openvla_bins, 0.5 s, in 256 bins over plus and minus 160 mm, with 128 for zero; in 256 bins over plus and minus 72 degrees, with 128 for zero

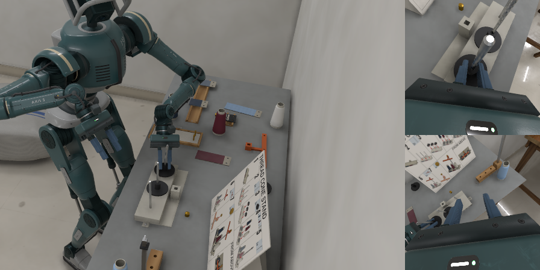R -286 51 1527, 51 86 11, -60 44 -67, 48. L -143 120 1866, 2 99 -11, -99 0 -16, 21. Base. Camera 1283, 9 -79 -60

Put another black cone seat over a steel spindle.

128 128 128 128 128 128 112 128 130 129 127 128 128 112 128 128 128
